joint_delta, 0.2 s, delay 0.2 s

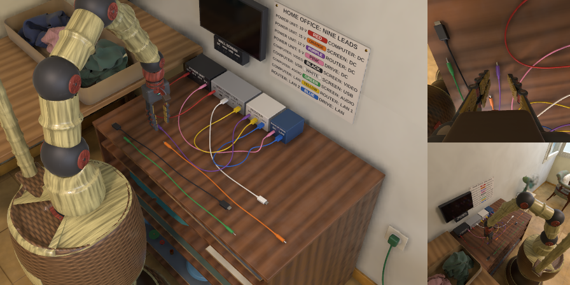R joints -25 13 45 92 0 30 -58, 492 214 746, 0 -1 -100, 99 -12 0, 44. Torso joints 131. Base. Camera -301 -990 2063, 46 53 -71, 73 -68 -2

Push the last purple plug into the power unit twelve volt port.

R499508505497506488469477 B500500500
